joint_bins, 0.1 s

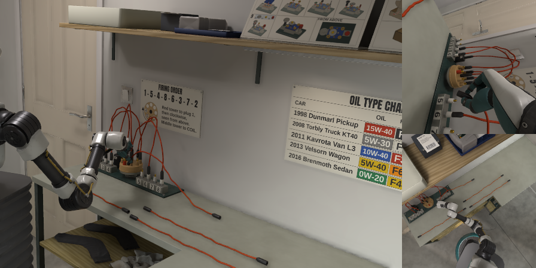R joints 24 22 107 26 -65 -45, 608 -336 950, 55 -35 -76, 71 67 21, 4, tips 18 32 125, 16 57 126, 7 45 63, -10 43 56, -22 42 51. Torso joints 316. Base. Camera -1237 -1083 1595, 94 21 -25, 24 -97 6

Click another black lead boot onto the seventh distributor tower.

132 118 126 121 127 110 0 128 128 128 128 128 128 128 128 128 128 128 128 128 128 128 128 128 128 128
